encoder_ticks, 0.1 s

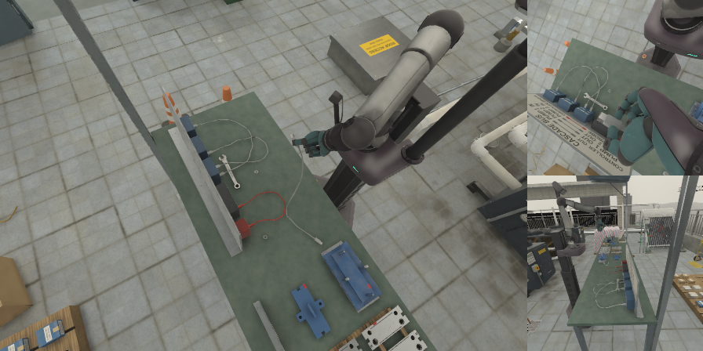R joints -19 -4 1 108 149 -80 37, 420 -24 536, 69 -47 -55, -69 -20 -70, 4, tips 20 33 106, 18 59 108, 7 45 62, -10 44 55, -22 42 51. Torso joints 891. Base. Camera 750 297 1227, -25 -35 -90, -87 50 5
1837,2004,2063,3273,3740,1135,2465,4,20,33,106,18,59,108,7,45,62,-10,44,55,-22,42,51,891,0,0,2048

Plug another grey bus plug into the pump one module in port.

1838,2004,2062,3273,3740,1136,2464,0,21,41,102,20,50,104,7,46,62,-10,44,55,-21,42,51,891,0,-2,2048
